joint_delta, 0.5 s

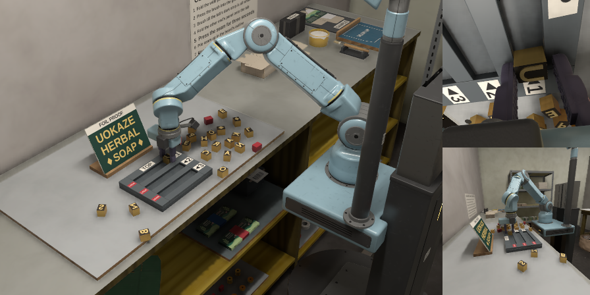R joints -19 47 35 89 -48 64 -43, 491 373 51, -1 -1 -100, 100 1 -1, 33. Torso joints 439. Camera -496 1366 1064, 51 -64 -57, -78 -62 0

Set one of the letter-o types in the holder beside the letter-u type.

R519468506516513513492505
